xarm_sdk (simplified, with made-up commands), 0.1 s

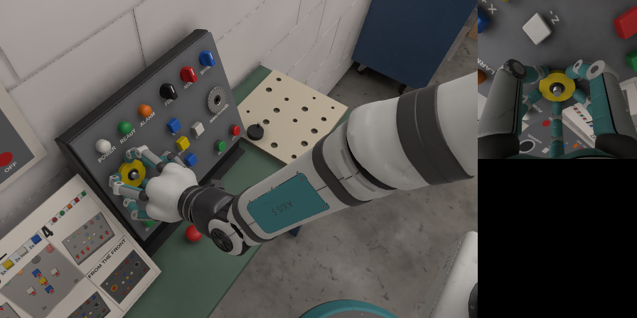R 693 138 216, 93 0 -37, 0 100 0, 51, tips 0 -34 146, 32 -11 146, 20 27 146, -20 27 146, -32 -10 146. Base. Camera 335 341 831, 31 -47 -83, -81 -59 4
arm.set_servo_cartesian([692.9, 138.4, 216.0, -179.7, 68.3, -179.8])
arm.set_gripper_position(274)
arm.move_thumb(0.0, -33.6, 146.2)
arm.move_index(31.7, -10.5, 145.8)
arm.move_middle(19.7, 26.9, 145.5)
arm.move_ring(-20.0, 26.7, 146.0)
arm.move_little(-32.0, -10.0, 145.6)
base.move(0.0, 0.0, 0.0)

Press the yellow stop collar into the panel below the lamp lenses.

arm.set_servo_cartesian([691.9, 138.7, 216.9, -179.8, 68.1, -179.9])
arm.set_gripper_position(194)
arm.move_thumb(0.0, -29.6, 145.0)
arm.move_index(25.7, -9.5, 143.8)
arm.move_middle(16.8, 23.3, 143.9)
arm.move_ring(-17.4, 22.1, 144.8)
arm.move_little(-26.6, -8.2, 144.0)
base.move(0.2, -0.1, 0.0)
